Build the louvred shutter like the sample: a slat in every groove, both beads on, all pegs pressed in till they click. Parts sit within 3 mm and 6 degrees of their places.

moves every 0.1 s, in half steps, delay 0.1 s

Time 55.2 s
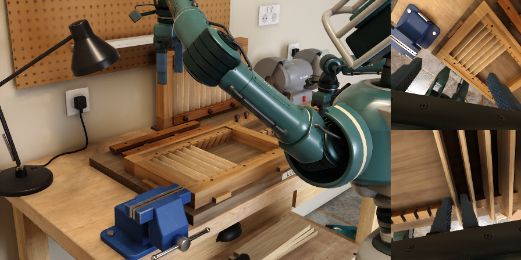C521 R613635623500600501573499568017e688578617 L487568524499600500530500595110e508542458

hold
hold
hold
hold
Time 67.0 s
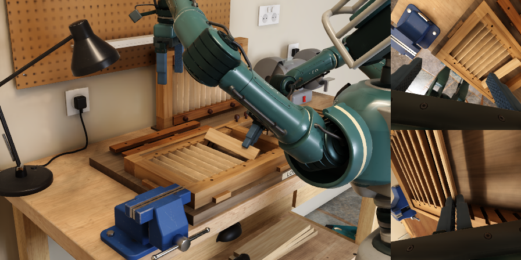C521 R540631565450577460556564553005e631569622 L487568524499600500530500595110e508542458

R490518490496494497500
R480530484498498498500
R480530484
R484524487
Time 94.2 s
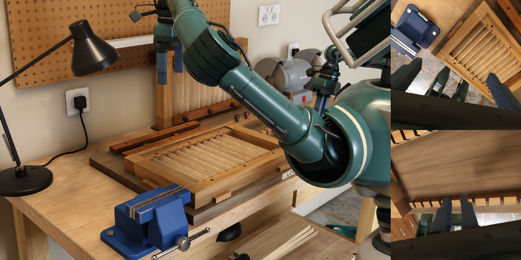C521 R609626623482597484571525567017e691579615 L487568524499600500530500595110e508542458

R583494569515500482500
R583494569515500484500
R585494572515500484500
R580500567515502484500
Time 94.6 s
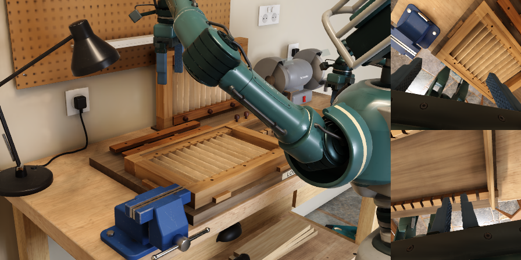C521 R628624638493600494573509568017e698584611 L487568524499600500530500595110e508542458

R557524546510500488500
R530546526507500493500
R510548510
R502536502
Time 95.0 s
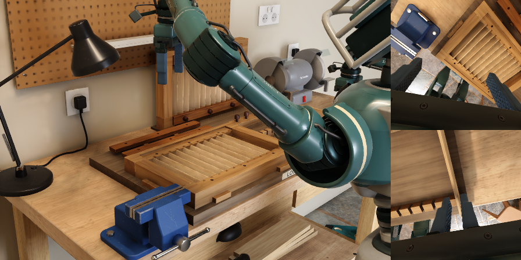C521 R639630647500600500573500568017e702588608 L487568524499600500530500595110e508542458

R500518500
R500506500
hold
hold
R500500500500500500483
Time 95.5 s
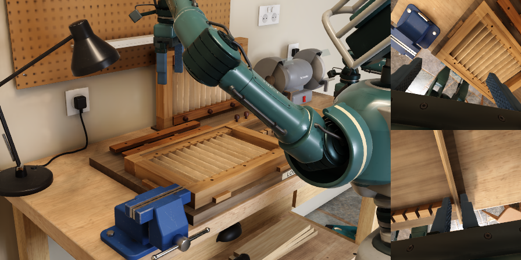C521 R639634647500600501573499568017e703589607 L487568524499600500530500595110e508542458

hold
hold
hold
hold
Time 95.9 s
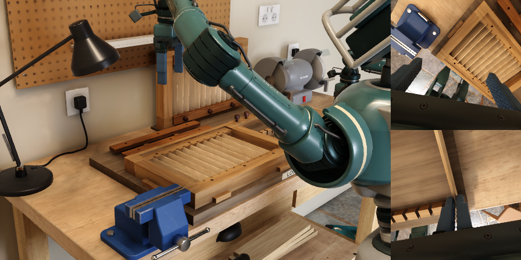C521 R639634647500600501573499568005e703589607 L487568524499600500530500595110e508542458

hold
R500472500
R496444499
R482432487497500504500
R464434471493500507500
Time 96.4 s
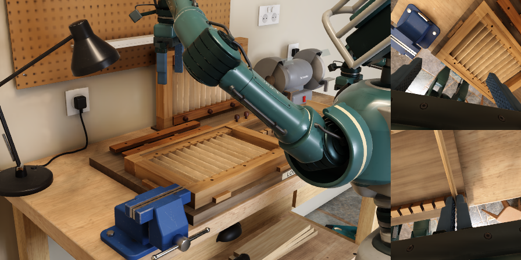C521 R638626646500600501573500568005e702588608 L487568524499600500530500595110e508542458

R439460453490500512500
R420488437487500518500e482476511
R411502430484502522500e482476511
R409504429482502521500
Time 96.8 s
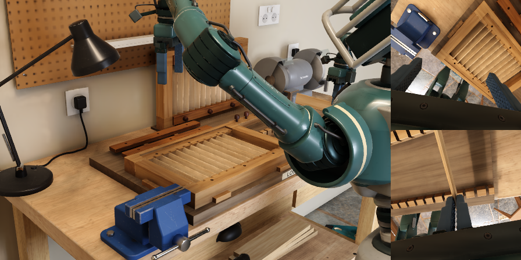C521 R623619635489599493573513567005e698583611 L487568524499600500530500595110e508542458

R411506430482500521500
R411504430484500522500
R409504429484502522500
R409504429484502522500e467478517
